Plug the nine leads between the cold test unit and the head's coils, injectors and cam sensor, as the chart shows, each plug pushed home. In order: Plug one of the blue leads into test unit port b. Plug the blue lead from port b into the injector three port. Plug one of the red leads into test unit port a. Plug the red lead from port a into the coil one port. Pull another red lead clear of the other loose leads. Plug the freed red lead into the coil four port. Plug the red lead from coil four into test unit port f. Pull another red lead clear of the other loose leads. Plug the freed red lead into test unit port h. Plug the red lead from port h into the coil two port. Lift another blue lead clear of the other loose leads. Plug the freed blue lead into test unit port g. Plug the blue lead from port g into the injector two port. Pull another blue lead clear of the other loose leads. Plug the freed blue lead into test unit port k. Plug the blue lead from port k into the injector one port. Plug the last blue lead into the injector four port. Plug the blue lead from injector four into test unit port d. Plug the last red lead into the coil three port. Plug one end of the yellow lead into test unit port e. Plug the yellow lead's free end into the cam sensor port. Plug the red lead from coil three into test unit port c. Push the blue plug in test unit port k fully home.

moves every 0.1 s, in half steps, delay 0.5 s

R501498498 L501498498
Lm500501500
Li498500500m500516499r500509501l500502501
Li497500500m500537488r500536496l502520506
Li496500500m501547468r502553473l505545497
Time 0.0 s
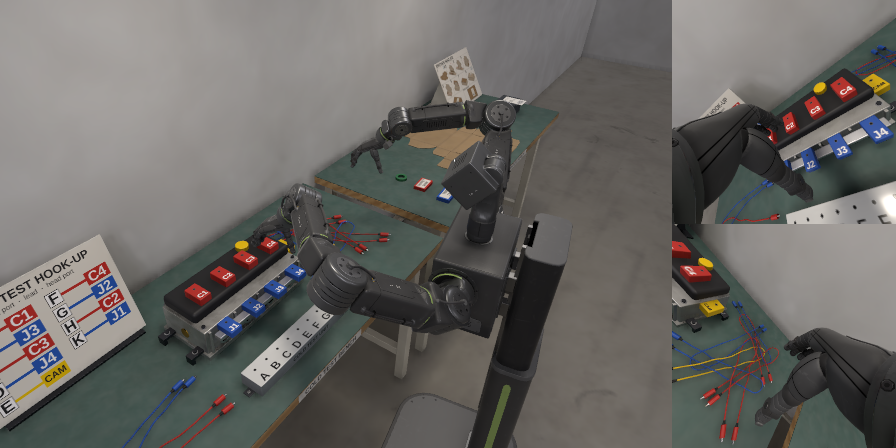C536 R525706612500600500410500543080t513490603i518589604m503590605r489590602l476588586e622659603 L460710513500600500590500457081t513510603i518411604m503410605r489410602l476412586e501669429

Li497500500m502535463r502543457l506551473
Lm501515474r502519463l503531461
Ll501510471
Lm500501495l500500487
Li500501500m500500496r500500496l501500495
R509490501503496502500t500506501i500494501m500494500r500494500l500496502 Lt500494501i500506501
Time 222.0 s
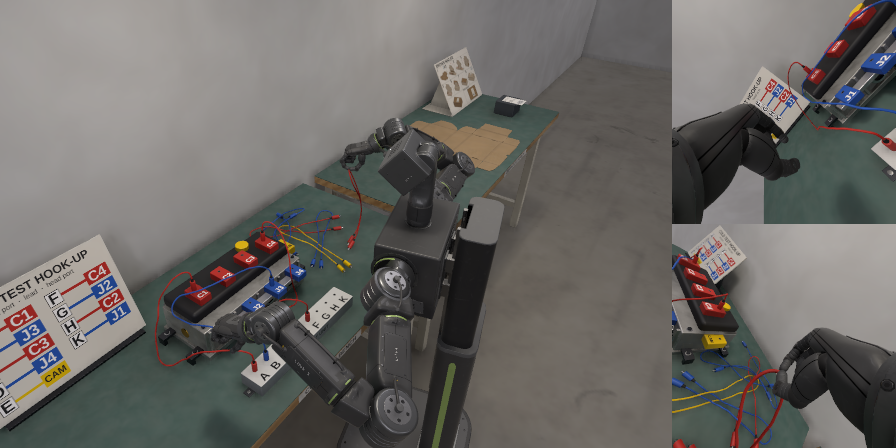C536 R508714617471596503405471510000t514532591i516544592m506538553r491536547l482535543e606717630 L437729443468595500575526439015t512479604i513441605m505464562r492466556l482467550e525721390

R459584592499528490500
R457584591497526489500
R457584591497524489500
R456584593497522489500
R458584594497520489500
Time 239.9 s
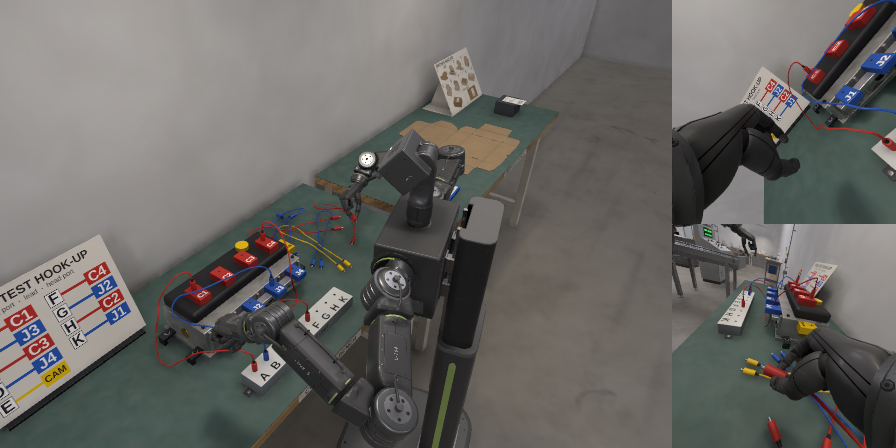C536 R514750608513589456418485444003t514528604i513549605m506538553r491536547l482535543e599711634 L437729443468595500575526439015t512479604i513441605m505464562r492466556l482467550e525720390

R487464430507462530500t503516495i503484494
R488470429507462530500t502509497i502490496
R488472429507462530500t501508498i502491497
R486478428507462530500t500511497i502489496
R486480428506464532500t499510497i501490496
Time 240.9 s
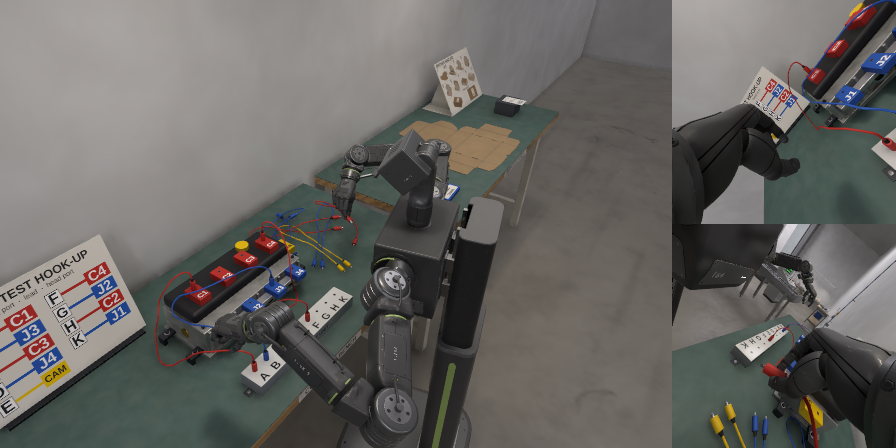C536 R508735583495596472466472410004t515527604i514549605m506538553r491536547l482535543e586708638 L437729443468595500575526439015t512479604i513441605m505464562r492466556l482467550e525720390

R486504428503464533500t501519493i504480491
R486508428502464532500t501520492
R488512429500464533500
R487516430500464533500
R488520432500464533500
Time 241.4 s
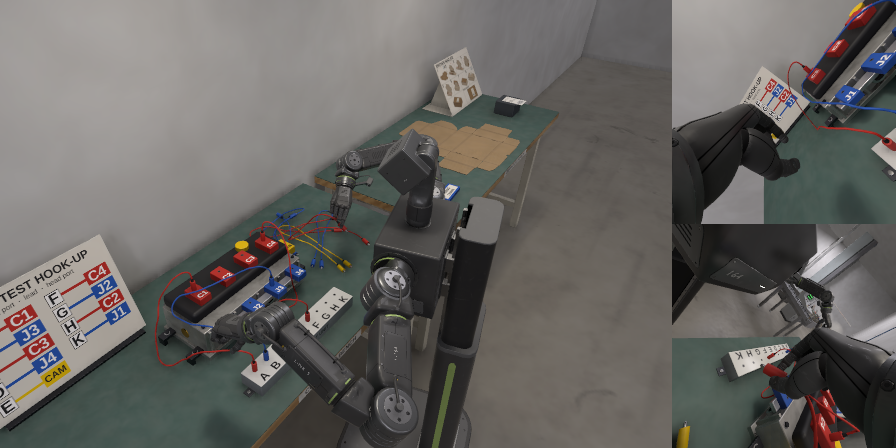C536 R503733567480594472500471404003t515528604i513549605m506538553r491536547l482535543e571704641 L437729443468595500575526439015t512479604i513441605m505464562r492466556l482467550e525720390

R488524432499464532500e422500485
R489530434498464534500
R487534438498464534500
R488540440498464534500
R488546443498464534500
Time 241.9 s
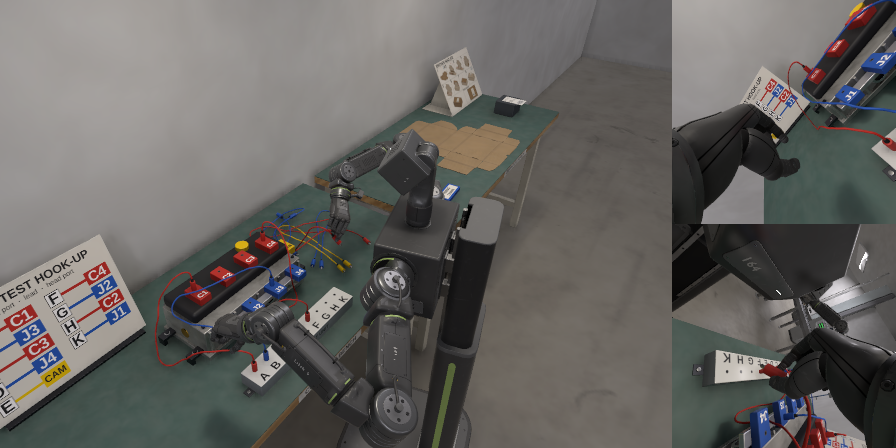C536 R499736552467588467531477408003t515528604i513549605m506538553r491536547l482535543e556703640 L437729443468595500575526439015t512479604i513441605m505464562r492466556l482467550e525720390

R491552447496464533500
R492558453495464535500
R493564458495464535500e452548475
R493574465495464535500e462552478
R495580471494466532500
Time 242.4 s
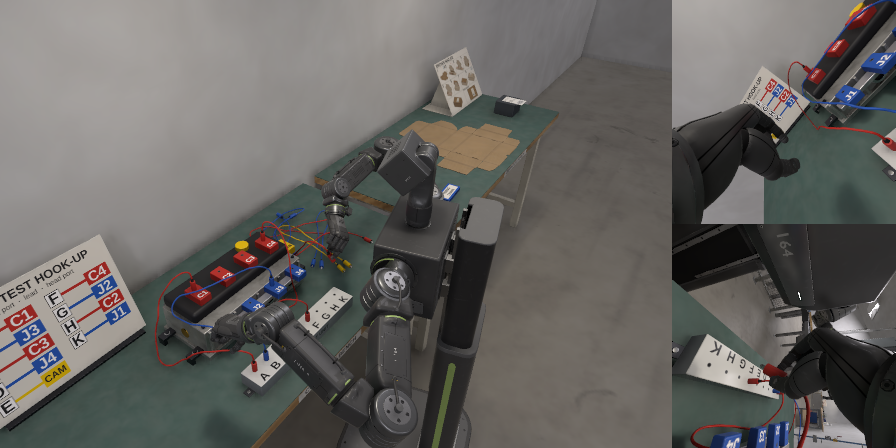C536 R496743539457579456558487420002t515528604i513549605m506538553r491536547l482535543e541707636 L437729443468595500575526439015t512479604i513441605m505464562r492466556l482467550e525721390

R498580480494470529500
R500572488495476523500
R502550497497484517500
R503526499
Rt499516494i503482492
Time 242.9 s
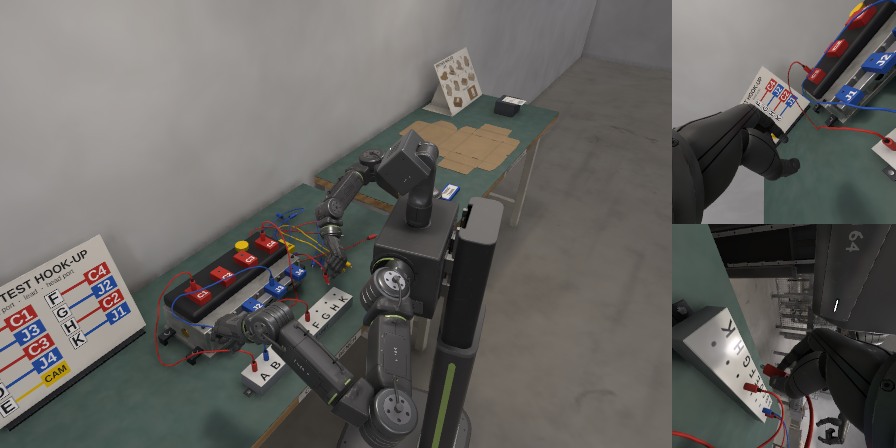C536 R494755530453568443577499436002t515528604i513549605m506538553r491536547l482535543e532714632 L437729443468595500575526439015t512479604i513441605m505464562r492466556l482467550e525721390

Rt498510497i502489496
Rt498507498i499491496
Rt503507498i496490496
Rt505508498i500490496
Ri501491497
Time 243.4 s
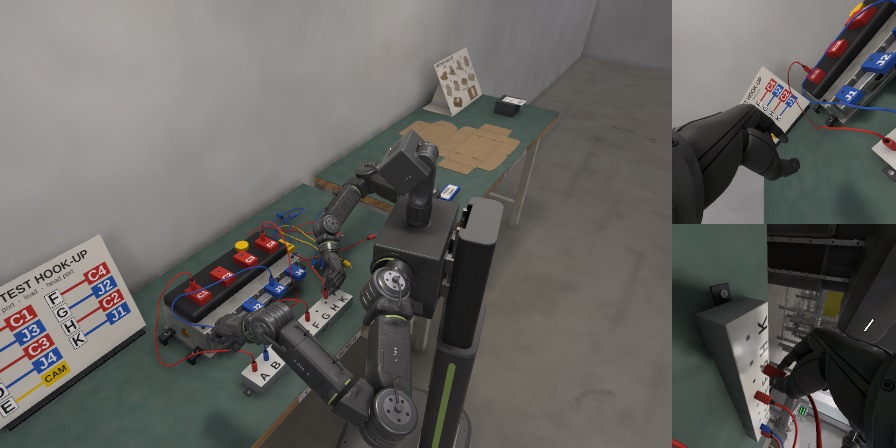C536 R493766528453560435584508447003t514528604i516549605m506538553r491536547l482535543e530725630 L437729443468595500575526439015t512479604i513441605m505464562r492466556l482467550e525721390

R502498504
hold
hold
hold
hold
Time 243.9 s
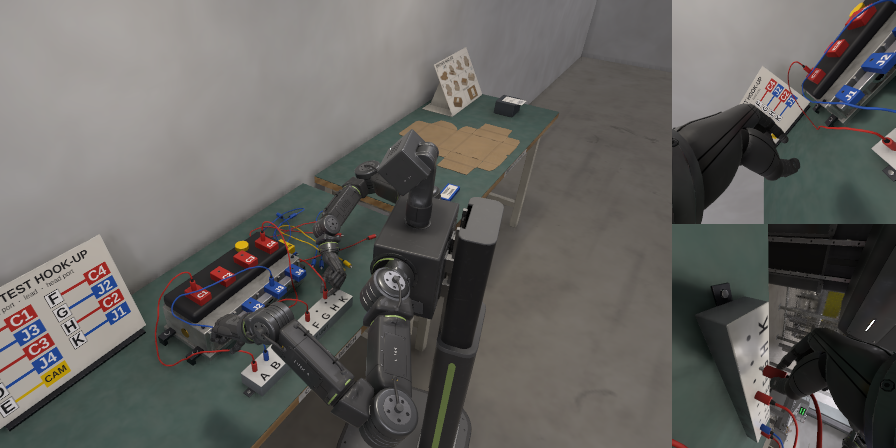C536 R493766528453560435584508447004t514527604i514549605m506538553r491536547l482535543e530725630 L437729443468595500575526439015t512479604i513441605m505464562r492466556l482467550e525721390

R503504502499500502500t499509498
R503506502500500504500
R503510502499500506500
R503510502499500506500
R503510502
R503510502
R502510501
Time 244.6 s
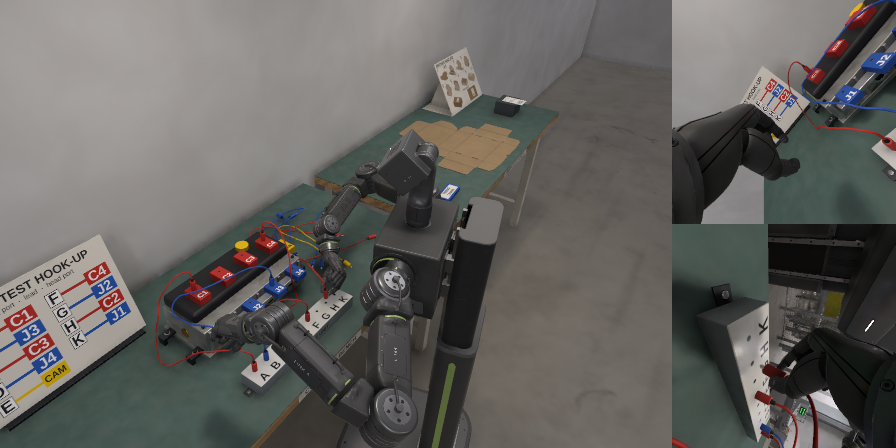C536 R493767528453560435584508447004t514527605i514549605m506538553r491536547l482535543e531725630 L437729443468595500575526439015t512479604i513441605m505464562r492466556l482467550e525721390

R502508501
R502508501
R502508501498500499500
R503508499
R503508499e498500499
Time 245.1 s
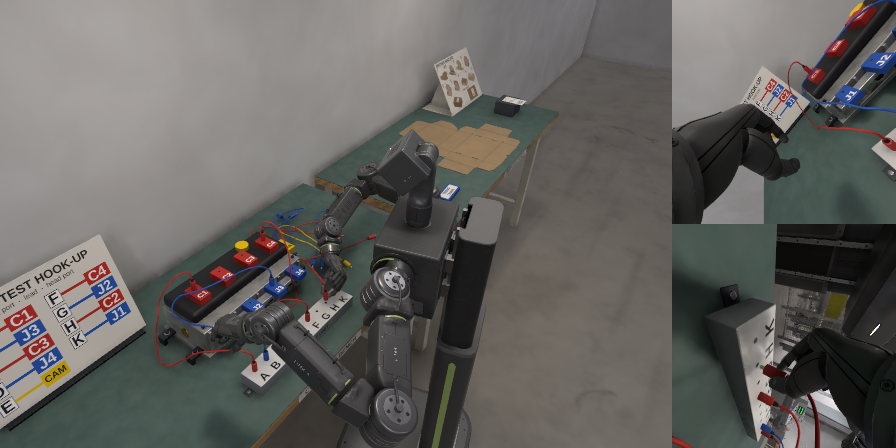C536 R493768528451558435584510447004t514527605i514549605m506538553r491536547l482535543e532726630 L437729443468595500575526439015t512479604i513441605m505464562r492466556l482467550e525721390

Rt502511496i501489496
Rt503513495i502486495
Rt504516494i503485494
Rt504517494i503483493
Rt504519493i504480491
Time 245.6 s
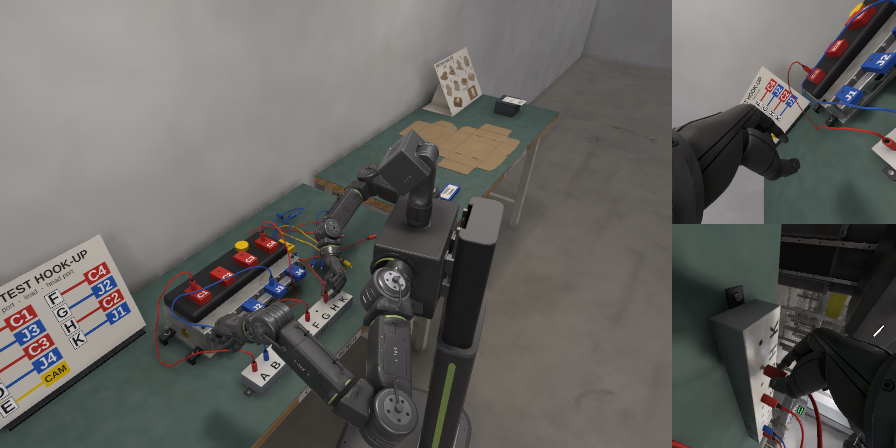C536 R493770528452558434584510447004t513527605i514549605m506538553r491536547l482535543e532728630 L437729443468595500575526439015t512479604i513441605m505464562r492466556l482467550e525721390

Rt504520492
R502504501t504525489i505475487
R501508503499500497500t505526488i506474486
R499510502t505527488i506473486
R499512502
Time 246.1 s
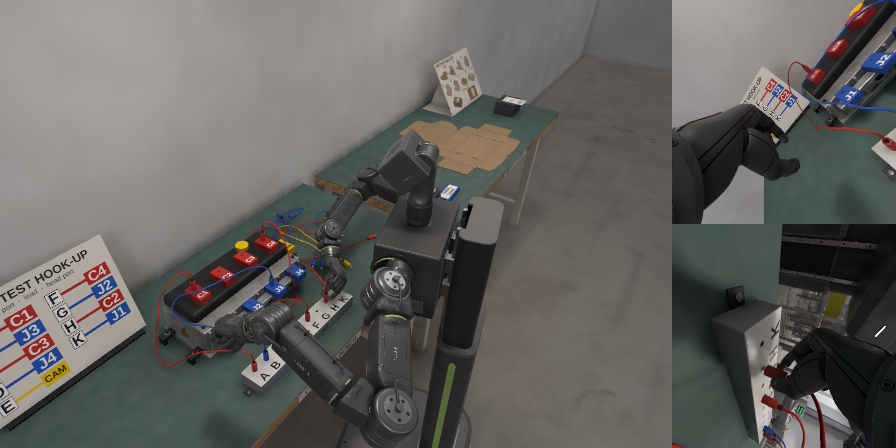C536 R493771528452557434584509447003t513528604i513549605m506538553r491536547l482535543e532727630 L437729443468595500575526439015t512479604i513441605m505464562r492466556l482467550e525720390

R500512500499500497500
R498512499
R498512499
R500512500
hold
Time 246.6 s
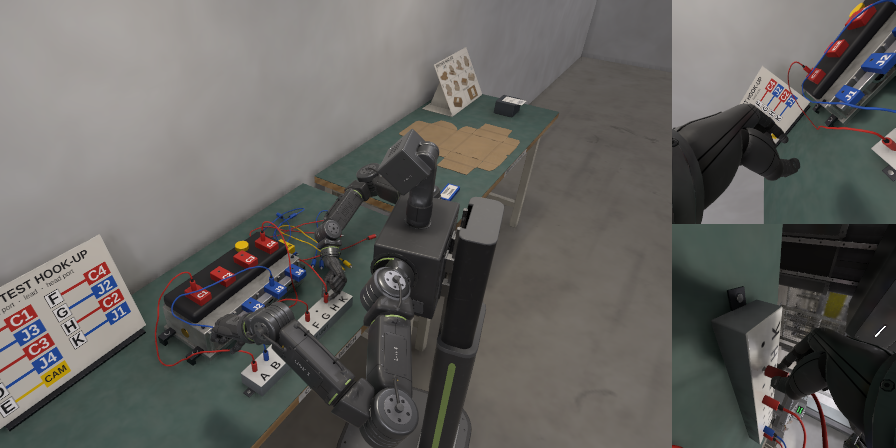C536 R493771528452558434584508447002t513528604i513549605m506538553r491536547l482535543e532728630 L437729443468595500575526439015t512479604i513441605m505464562r492466556l482467550e525720390

R501510503
R500508504498500499500
R500508504t508526488i506473485
R498508503
R496510502
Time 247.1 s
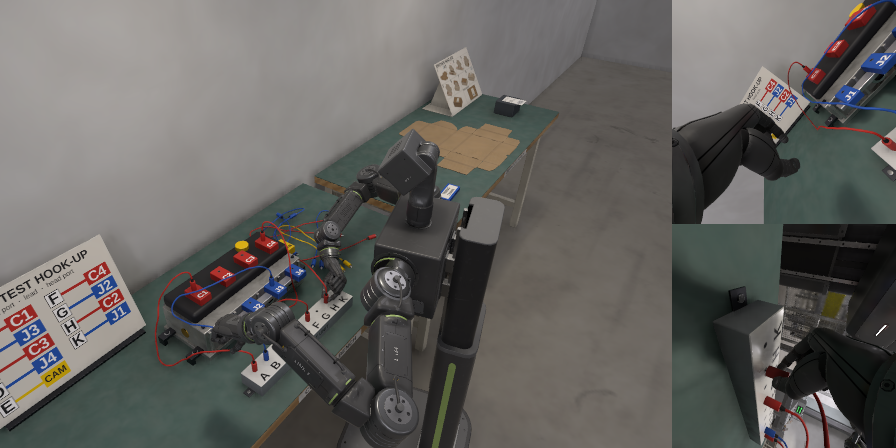C536 R493772528453558433584507447002t511529604i513549605m506538553r491536547l482535543e532729629 L437729443468595500575526439015t512479604i513441605m505464562r492466556l482467550e525720390

hold
R499510502
hold
hold
R499508502t504514495i502485494
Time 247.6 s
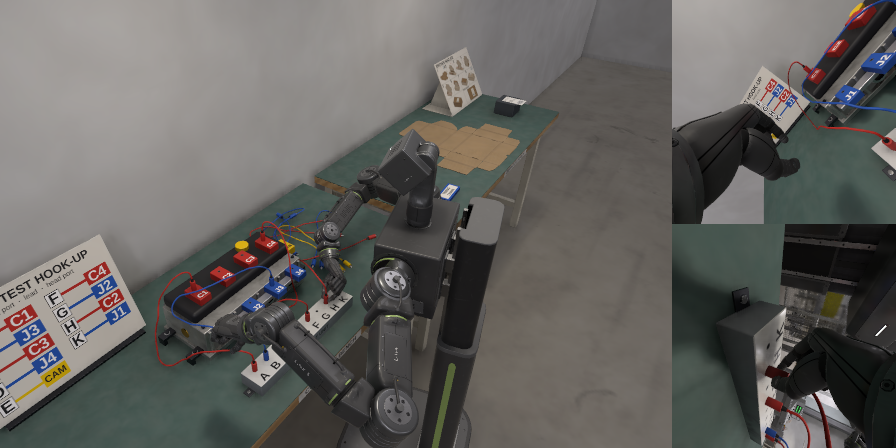C536 R493773528453557433584506447002t512529604i513549605m506538553r491536547l482535543e532730629 L437729443468595500575526439015t512479604i513441605m505464562r492466556l482467550e525720390

R501504503t501500500i500499500
R501500503t500499500i500501500
R502496501t501498500i500501500
Rt501498500i500501500
R503494502t500497500i500501499
R510484514t500494500i500506499m500499503r500498502l500500501
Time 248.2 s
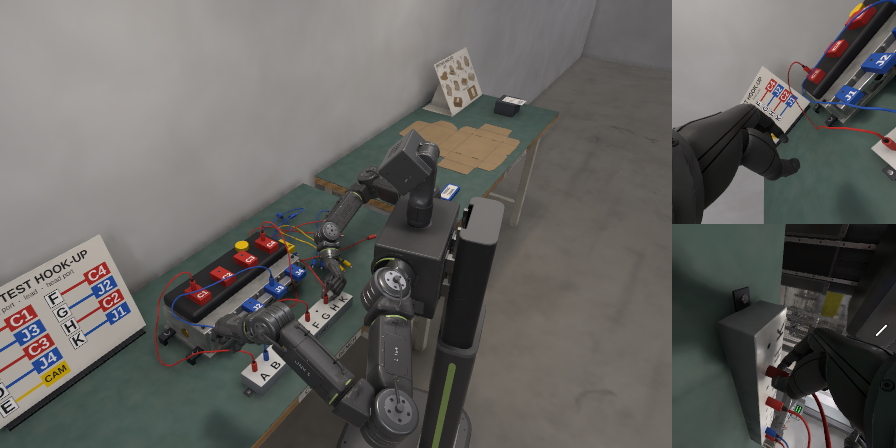C536 R493773528453557433584506447002t512529604i513550605m506538553r491536547l482535543e532730629 L437729443468595500575526439015t512479604i513441605m505464562r492466556l482467550e525720390

R519470526m500498504r500498503l500498505
R526458537i500504500m500500504r500498506l500499503
R531452545500504500500m500500505e553464533
R531444557500514496500t501499501m500500505l500500501
R529438570502528489500r500500502
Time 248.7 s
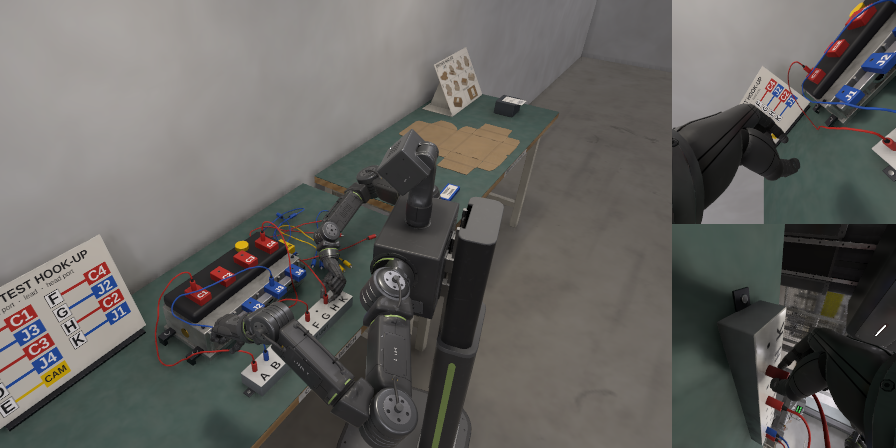C536 R493772529453558433584506447007t512525604i513553605m506538553r491536547l482535543e533729630 L437729443468595500575526439015t512479604i513441605m505464562r492466556l482467550e525720390

R523434588501538487500r500500502
R517432602502544485500m500500501l501500501
R510434612501546484500l501500501
R503434620501546484500r500500501l500500501
R498436624501544484500l500500501
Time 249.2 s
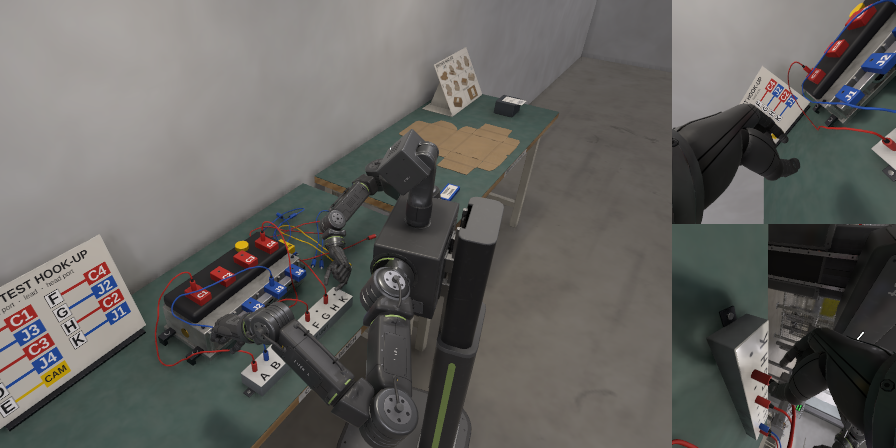C536 R498765536451558435583506444014t512520604i513558605m506536560r492534553l481534547e541724635 L437729443468595500575526439015t512479604i513441605m505464562r492466556l482467550e525720390

R493438625500544486500l500500501
R490440626498544485500
R489440627498544485500l500500501
R488442629498544485500
R485442630497544486500
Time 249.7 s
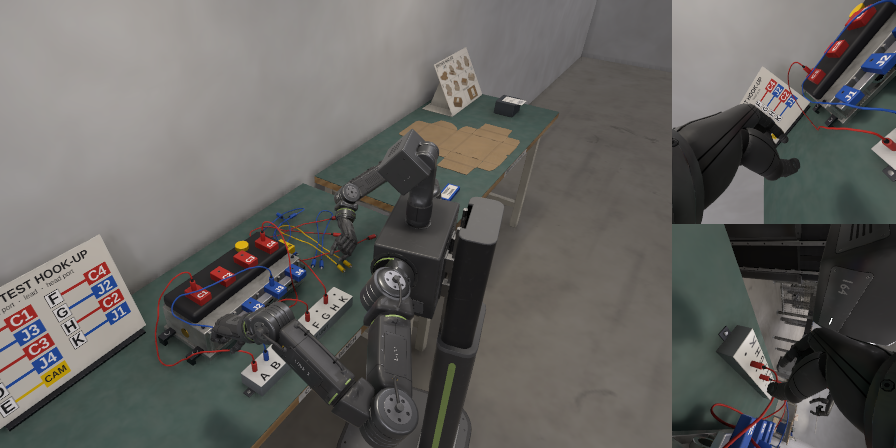C536 R500750559440565453561499421014t513520605i513558605m506536562r492534555l482533548e572713641 L437729443468595500575526439015t512479604i513441605m505464562r492466556l482467550e525720390

R484444629497544486500
R484444629497546486500
R484444629495546485500l501499500
R482444628494546487500
R482444628494546487500
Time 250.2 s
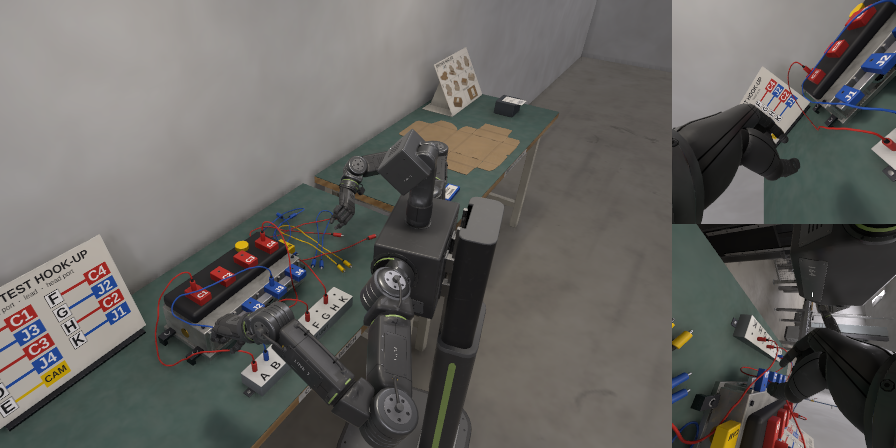C536 R498738586436571472533493406014t513520605i513558605m506536562r492534556l482533550e588709638 L437729443468595500575526439015t512479604i513441605m505464562r492466556l482467550e525720390

R483446626493548489500
R487452612493544489500
R490458592495538490500
R494472560497526493500
hold
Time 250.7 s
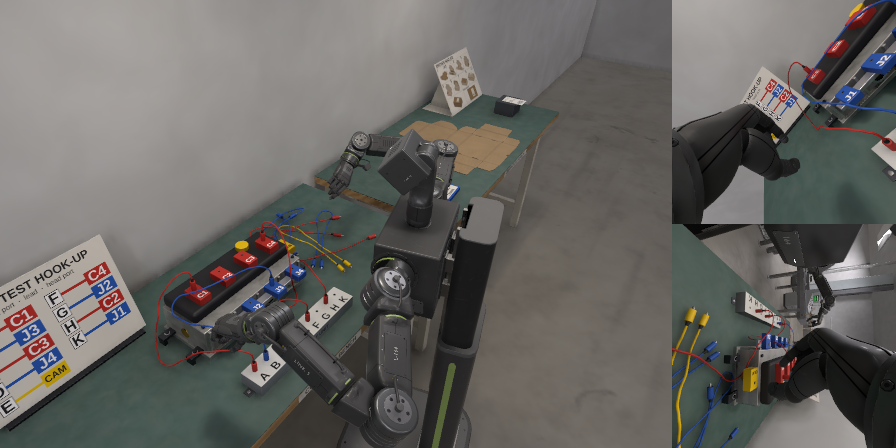C536 R495727612437577489502487401014t513520605i513558605m506536562r492534556l482533550e592707637 L437729443468595500575526439015t512479604i513441605m505464562r492466556l482467550e525720390

R497494512
hold
hold
hold
R503498499 B497498498
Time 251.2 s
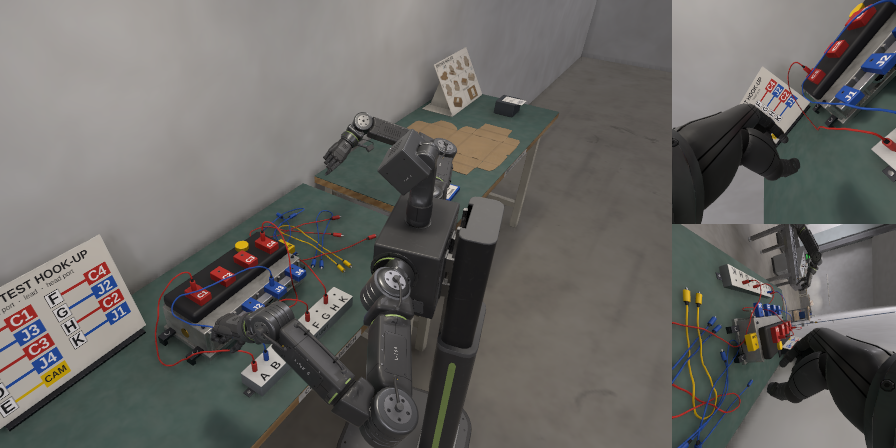C536 R493719632442581501476484404014t513520605i513558605m506536562r492534556l482532550e590707637 L437729443468595500575526439015t512479604i513441605m505464562r492466556l482467550e525720390

B490492492
B479484483
B469476474
B460470467
B454466463
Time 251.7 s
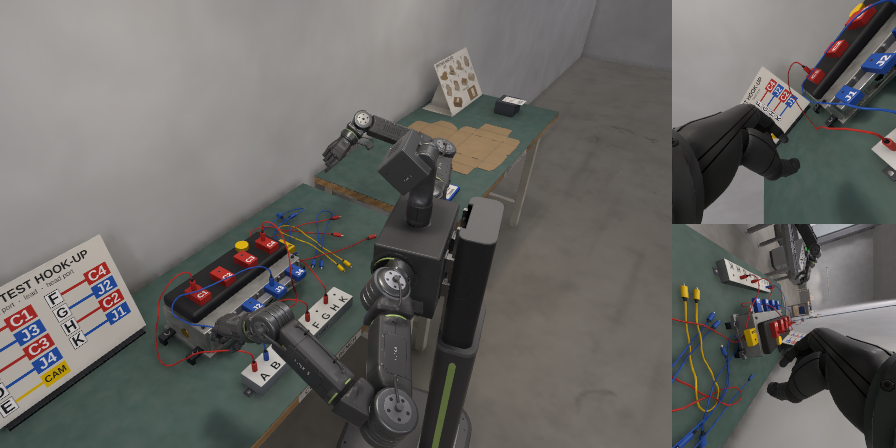C536 R492719633442581502474484405014t513520605i513558605m506536562r492534556l482532550e590707638 L437729443468595500575526439015t512479604i513441605m505464562r492466556l482467550e526720390

B450463460
B450463460
B452465461
B457468465
B465474471
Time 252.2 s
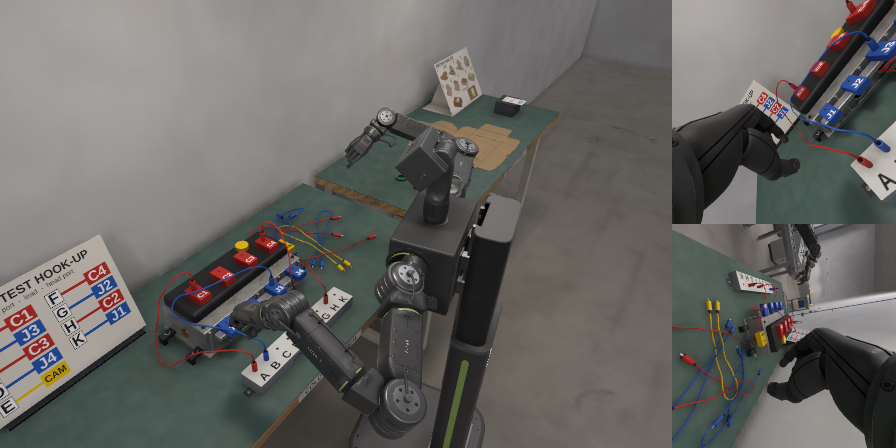C536 R522718644442581507466484407014t513520605i513558605m506536562r492534556l482532550e624707640 L450729459468595503570526433015t512479604i513441605m505464562r492466556l482467550e535721400

B475481479
B486489488
hold
hold
hold
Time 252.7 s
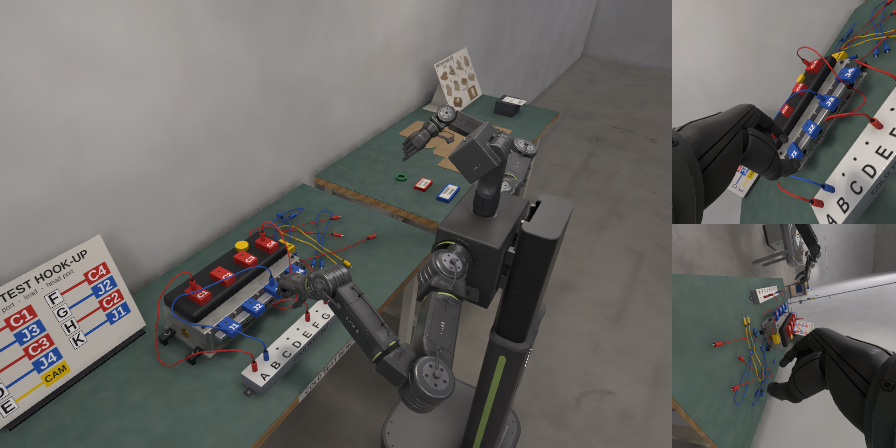C536 R572718655443581515454484413014t513520605i513558605m506536562r492534556l482532550e670707638 L475729483468595507560526424015t512479604i513441605m505464562r492466556l482467550e549720411

hold
hold
hold
hold
hold
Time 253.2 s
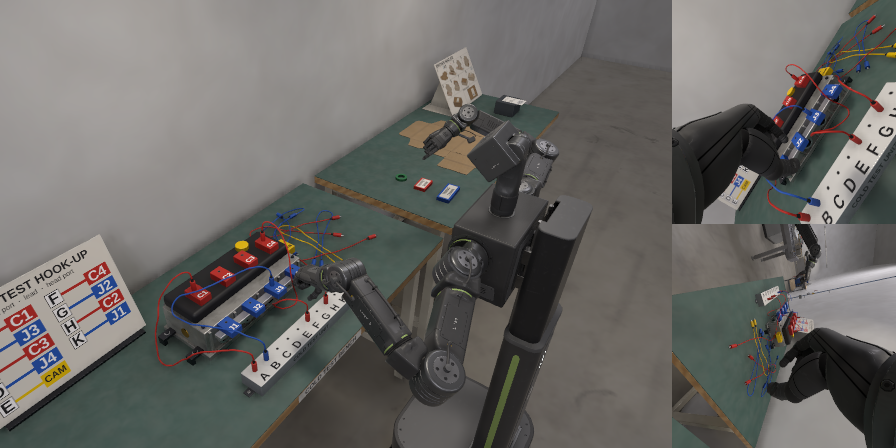C536 R581718657444581517451484414014t513520605i513558605m506536562r492534556l482532550e676707637 L480729487469595508558526422015t512479604i513441605m505464562r492466556l482467550e552720413

L508502521503502495500
L515502547508504491500
L526508580511504486500
L533514603512506484500
L536518619513506482500
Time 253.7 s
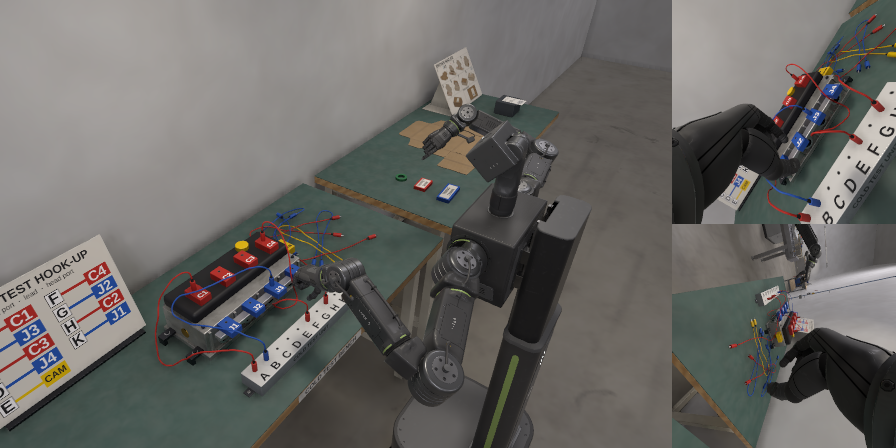C536 R582718657444581517451484414014t513520605i513558605m506536562r492534556l482532550e676707637 L480729487469595508557526422015t512479604i513441605m505464562r492466556l482467550e552720413

L539522626513506482500
L541524627513506482500
L541526627511506483500
L541528627511506483500
L540530629511506483500
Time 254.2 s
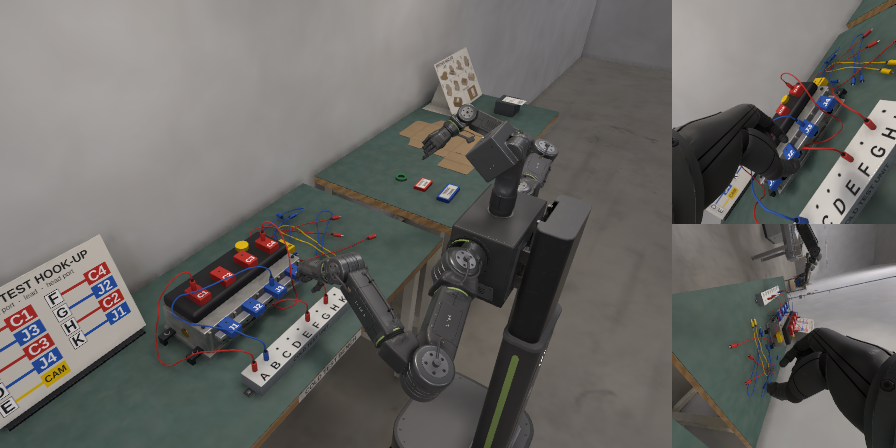C536 R582718657444581517451484414014t513520605i513558605m506536562r492534556l482532550e676707637 L483730498475596513558525422015t512479604i513441605m505464562r492466556l482467550e546717415

L540530629511504483500
L538532628509504482500e408466598
L541532627509504482500e414468609
L539532626508504484500e421470616
L539534626508504484500
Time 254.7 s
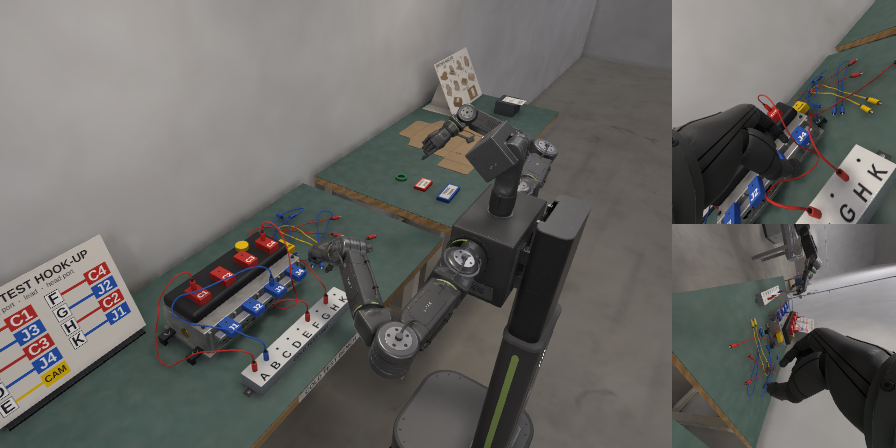C536 R581718657444581517451484414014t513520605i513558605m506536562r492534556l482532550e677707637 L492736527490597522558524422015t512479604i513441605m505464562r492466556l482467550e524708428

L539536626508504484500
L539538626506504483500
L539538626506504483500
L539540626506504483500
L539542623507504481500e477522632
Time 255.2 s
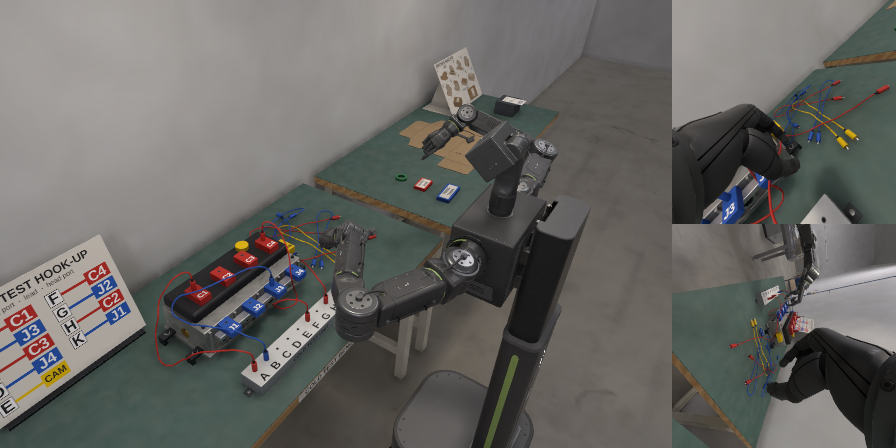C536 R581718657444581517451484414014t513520605i513558605m506536562r492534556l482532550e677707637 L500742551502596527558521421015t512479604i513441605m505464562r492467556l482467550e510703445

L539544623505504480500
L538548620505504480500
L538552620503504480500
L538556618503504480500
L538562613502504478500e520542616
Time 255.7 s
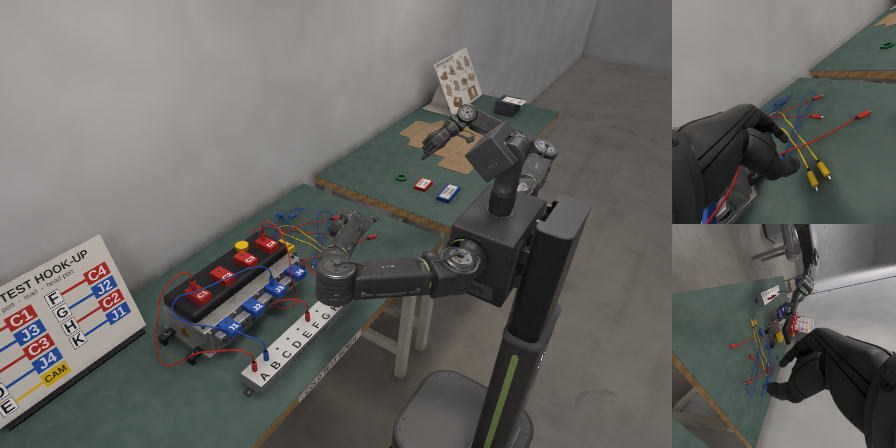C536 R582719657444581517451484414014t513520605i513558605m506536562r492534556l482532550e677707637 L509750577514595529558516420015t512479604i513441605m505464562r492466556l482467550e499704471

L536568605502504478500
L531568583501504479500
L524562560502502482500
L515542533
L506522513501500494500
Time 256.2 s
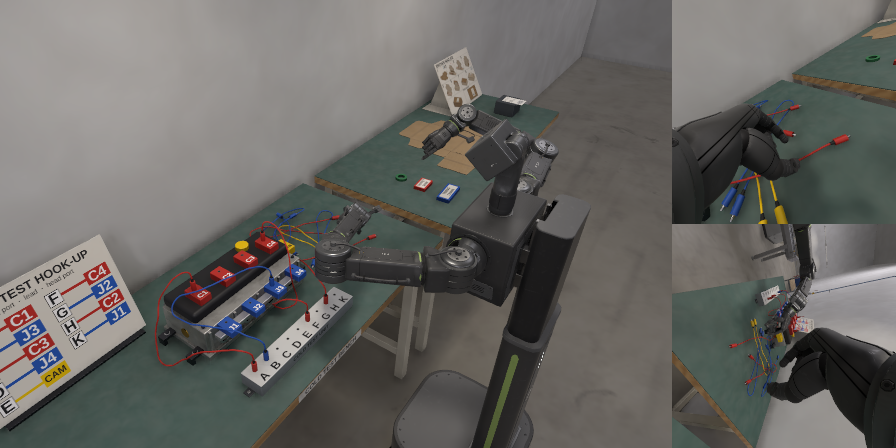C536 R582719657444581517451484414014t513520605i513558605m506536562r492534556l482532550e677707636 L518761604531590530557508418015t512479604i513441605m505464562r492466556l482467550e499712502

hold
hold
hold
hold
hold
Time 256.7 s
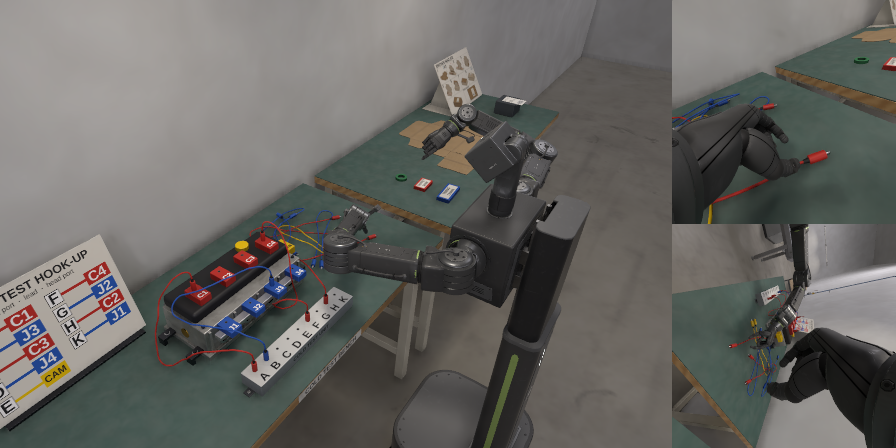C536 R582719657444581517451484414014t513520605i513558605m506536562r492534556l482532550e677708637 L524774619543586529555500417015t512479604i513441605m505464562r492466556l482467550e504719514

hold
L500498496
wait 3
L511508502503502495500
L519520507505504492500
L526532511508508486500
L527540514512508484500e514534516
L523540512510506487500
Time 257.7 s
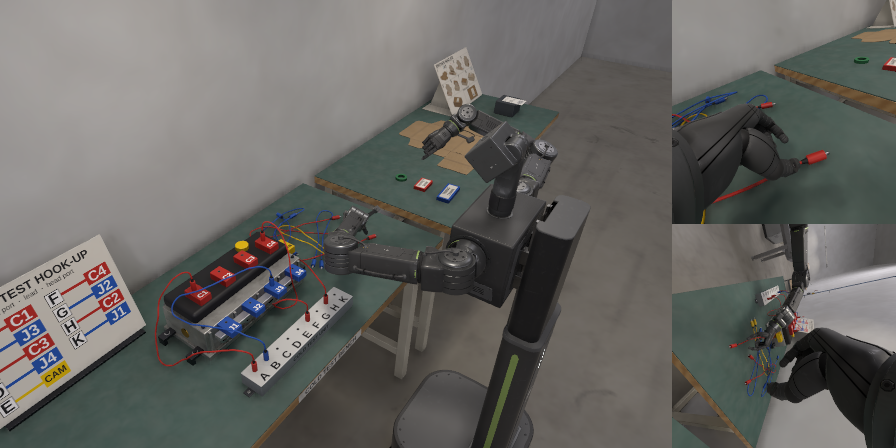C536 R582719657444581517451484414014t513520605i513558605m506536562r492534556l482532550e677708637 L524774619543585529556500417015t512479604i513441605m505464562r492467556l482467550e504719514

L518538509
L514536504502502497500
L512530503
L509522501
hold
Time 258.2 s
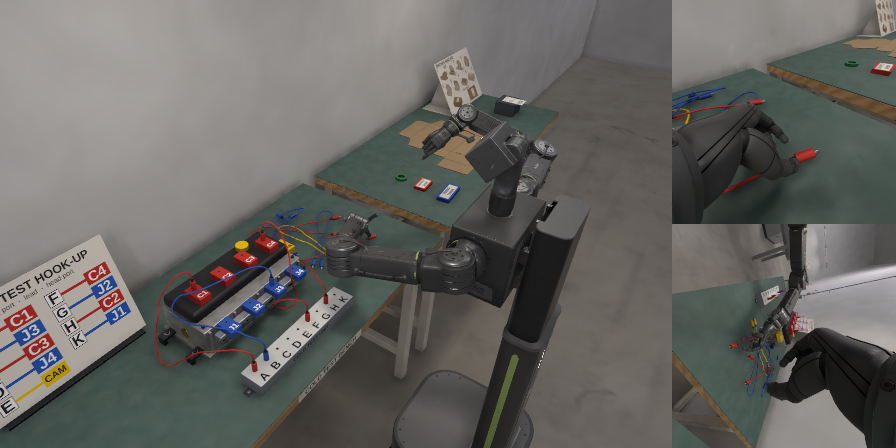C536 R582718657444581517451484414014t513520605i513558605m506536562r492534556l482532550e677707637 L529780621552580531552500414015t512479604i513441605m505464562r492467556l482467550e505725516

hold
Lt500497500i501504500
Lt500490498i501511498m500500498r500500498l500500499
Lt501482495i502519494m500500497l501500498
Lt501480493i503520492r500500497
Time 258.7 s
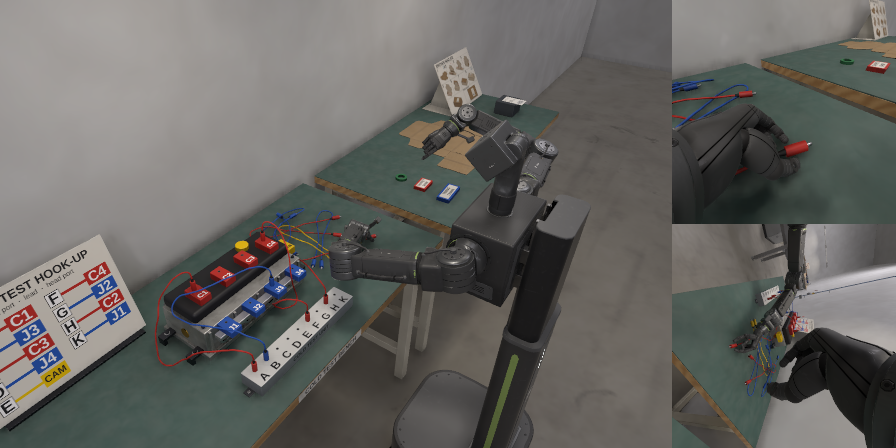C536 R582718657444581517451484414014t513520605i513558605m506536562r492534556l482532550e677707636 L531785622553578532551500414014t513479604i513441605m505464562r492467556l482467550e507728518

Lt500483494m500500497l501500498
Li502515494r500500498l500500498
Lm500500497r500500498l500500498
Lr500500498l500500498
hold
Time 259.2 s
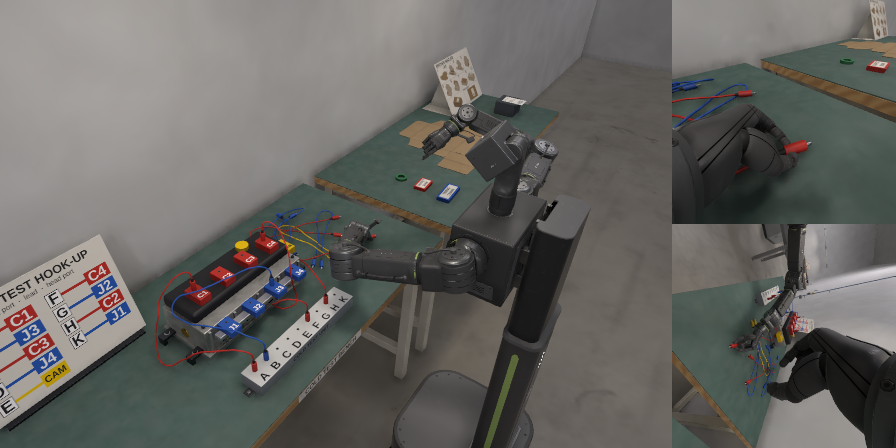C536 R582719657444581517451484414014t513520605i513558605m506536562r492534556l482532550e677707637 L531786623553579532551500414002t515472603i514450603m505464560r492467554l482467548e507729518

Lm500500498r500500498l500499498
L499498497
L499488497
L499474497m500499498r500499498l500499499
L499454497t501486495i503514495
L502442497t500492498i501508498l500499499
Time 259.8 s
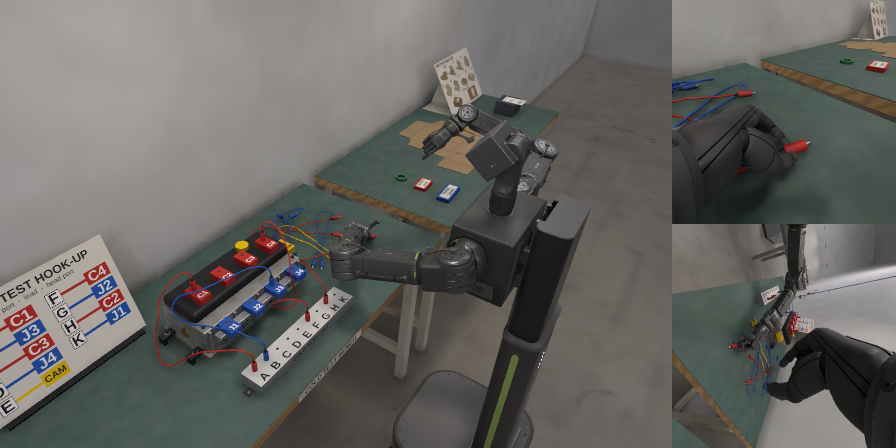C536 R582719657444581517451484414014t513520605i513558605m506536562r492534556l482532550e677707637 L531786623553578532551500414002t514471603i513450603m506464555r492467550l482466544e507729518

L502440497t501495499i501506499m500499499r500499499
L502448497
L501466498t501493498i501508498e496476500
Lr499499500
hold
hold
